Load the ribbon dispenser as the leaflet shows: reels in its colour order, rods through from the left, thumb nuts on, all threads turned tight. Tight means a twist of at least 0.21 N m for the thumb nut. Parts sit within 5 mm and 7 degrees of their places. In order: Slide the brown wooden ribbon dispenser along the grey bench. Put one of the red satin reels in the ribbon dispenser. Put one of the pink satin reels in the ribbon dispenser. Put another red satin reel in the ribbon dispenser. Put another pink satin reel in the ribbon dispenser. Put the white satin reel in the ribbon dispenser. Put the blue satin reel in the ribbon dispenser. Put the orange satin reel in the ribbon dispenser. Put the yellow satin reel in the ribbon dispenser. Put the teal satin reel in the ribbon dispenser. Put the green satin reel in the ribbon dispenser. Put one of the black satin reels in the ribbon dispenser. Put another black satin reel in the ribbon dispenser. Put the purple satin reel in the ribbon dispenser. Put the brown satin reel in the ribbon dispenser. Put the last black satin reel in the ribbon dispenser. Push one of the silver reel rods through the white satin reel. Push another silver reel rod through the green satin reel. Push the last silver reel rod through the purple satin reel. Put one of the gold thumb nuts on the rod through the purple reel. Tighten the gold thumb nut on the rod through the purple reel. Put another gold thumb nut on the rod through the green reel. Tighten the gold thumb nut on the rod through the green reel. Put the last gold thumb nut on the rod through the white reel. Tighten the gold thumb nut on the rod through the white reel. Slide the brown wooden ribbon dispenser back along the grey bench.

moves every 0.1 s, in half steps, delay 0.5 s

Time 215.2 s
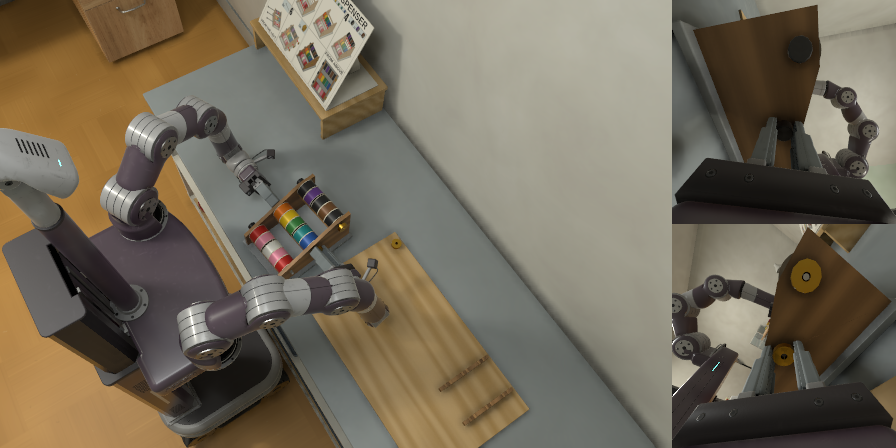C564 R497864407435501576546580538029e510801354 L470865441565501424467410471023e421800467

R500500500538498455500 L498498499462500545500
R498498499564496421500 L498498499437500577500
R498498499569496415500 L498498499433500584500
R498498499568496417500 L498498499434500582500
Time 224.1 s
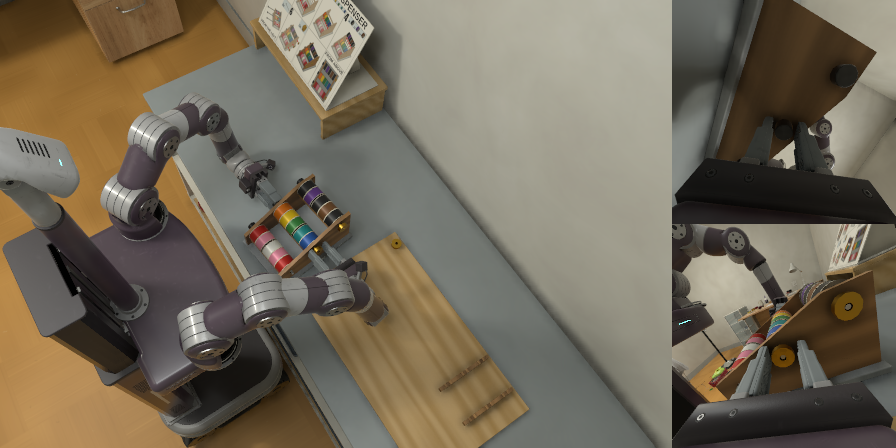C564 R497864408435502576576517563031e506801354 L470865441565500424523405520025e423799470

R500498500432506583500 L498498499567500416500
R500498500432506583500 L498498499567500416500
R500498500430506582500 L498498499568500417500
R500498500439506571511 L498498499560502428510
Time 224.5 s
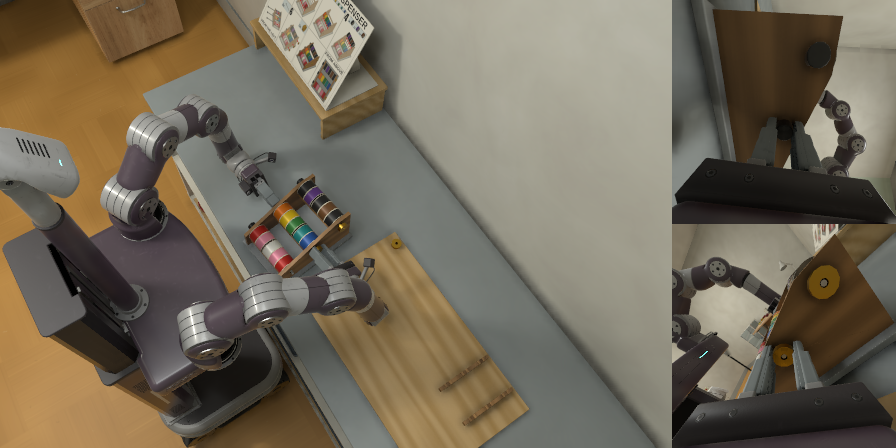C564 R497865408434502575557567548027e508801354 L470865441565501424481403483023e422799468

R500498500485502514500 L497498498512502484509
R498500499536498454500 L498498499462500545500
R498500499564496421500 L498498499437500577500
R498498499569496415500 L498498499433500581500
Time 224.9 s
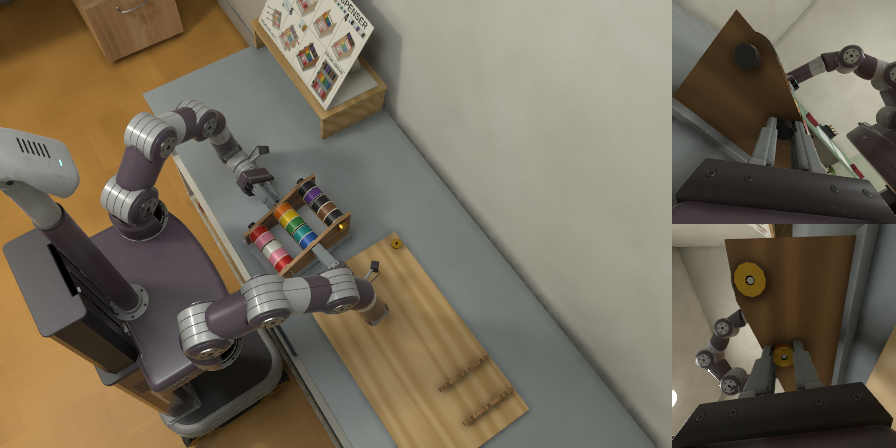C564 R497864408435501576504600502027e510800355 L470865441566500425435449443023e420800466

R498498499569496415500 L498498499432500583500
R498498499569496415500 L498498499433500584500
R498498499569496415500 L498498499433500584500
R498498499568496417500 L498498499434500582500
